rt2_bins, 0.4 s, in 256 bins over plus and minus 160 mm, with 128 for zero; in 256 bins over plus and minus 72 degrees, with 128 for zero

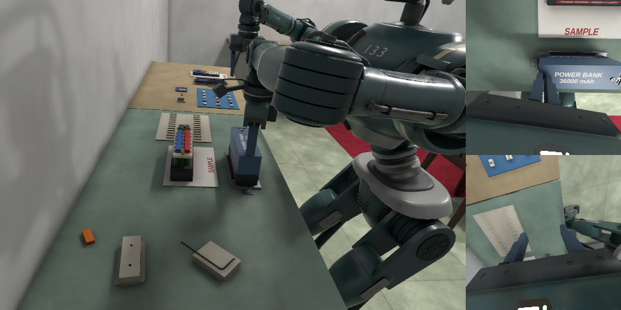R 300 -380 181, -1 0 -100, -100 1 1, 64. L 334 29 102, -1 1 -100, -22 -98 -1, 5. Base. Camera 488 665 417, -16 -88 -46, -99 12 11

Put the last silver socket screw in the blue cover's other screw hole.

0 128 128 128 128 128 128 106 128 128 128 128 128 38 255 128 128 128
